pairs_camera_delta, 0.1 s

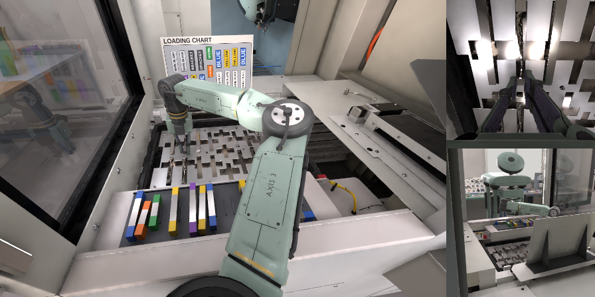R -151 0 704, 0 75 66, 99 -9 10, 13. Base. Head -8 41. Camera 542, 0 -75 -66

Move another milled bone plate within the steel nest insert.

position x=+2 y=-15 z=-15 grip=-13 | base forward=+0 left=+0 turn_left=+0.0
